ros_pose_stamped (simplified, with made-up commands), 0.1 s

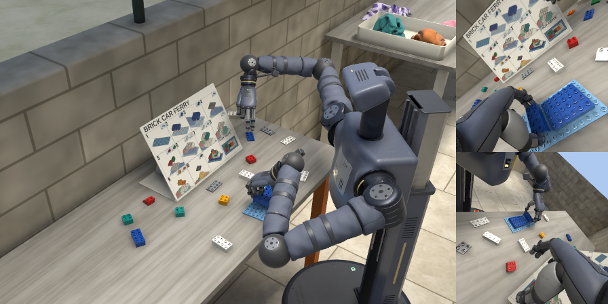R 357 -420 163, 0 0 -100, 18 98 0, 77, tips 15 1 125, 24 93 125, 6 93 125, -10 40 66, -21 39 60. L 353 -89 53, 0 0 -100, -80 60 0, 57, tips 15 -12 125, 24 -84 125, 6 -84 125, -10 -43 56, -22 -42 51. Base. Camera 603 1228 1177, -8 -82 -57, -100 9 0
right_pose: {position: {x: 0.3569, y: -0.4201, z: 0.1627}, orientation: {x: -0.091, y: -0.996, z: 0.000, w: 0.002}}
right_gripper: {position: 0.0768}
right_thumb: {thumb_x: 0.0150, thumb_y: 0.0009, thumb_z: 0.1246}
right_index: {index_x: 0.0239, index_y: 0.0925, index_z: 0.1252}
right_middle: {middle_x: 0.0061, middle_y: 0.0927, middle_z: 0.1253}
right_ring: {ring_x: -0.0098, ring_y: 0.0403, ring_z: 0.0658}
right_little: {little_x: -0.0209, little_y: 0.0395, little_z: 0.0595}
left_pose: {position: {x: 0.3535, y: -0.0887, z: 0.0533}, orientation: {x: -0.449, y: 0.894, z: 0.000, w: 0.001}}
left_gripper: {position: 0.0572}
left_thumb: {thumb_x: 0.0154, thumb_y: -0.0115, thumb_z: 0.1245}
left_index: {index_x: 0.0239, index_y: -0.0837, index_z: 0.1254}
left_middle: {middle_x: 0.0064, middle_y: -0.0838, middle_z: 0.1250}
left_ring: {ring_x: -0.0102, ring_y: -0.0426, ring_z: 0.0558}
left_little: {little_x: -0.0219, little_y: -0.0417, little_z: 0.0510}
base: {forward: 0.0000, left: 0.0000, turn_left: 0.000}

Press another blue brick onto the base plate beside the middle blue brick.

right_gripper: {position: 0.0772}
right_thumb: {thumb_x: 0.0150, thumb_y: 0.0009, thumb_z: 0.1247}
right_index: {index_x: 0.0239, index_y: 0.0928, index_z: 0.1252}
right_ring: {ring_x: -0.0098, ring_y: 0.0403, ring_z: 0.0652}
right_little: {little_x: -0.0206, little_y: 0.0395, little_z: 0.0597}
left_pose: {position: {x: 0.3546, y: -0.0890, z: 0.0422}, orientation: {x: -0.449, y: 0.894, z: 0.000, w: 0.001}}
left_gripper: {position: 0.0424}
left_thumb: {thumb_x: 0.0184, thumb_y: -0.0506, thumb_z: 0.1145}
left_index: {index_x: 0.0221, index_y: -0.0627, index_z: 0.1225}
left_middle: {middle_x: 0.0057, middle_y: -0.0622, middle_z: 0.1199}
left_ring: {ring_x: -0.0103, ring_y: -0.0429, ring_z: 0.0555}
left_little: {little_x: -0.0214, little_y: -0.0416, little_z: 0.0513}
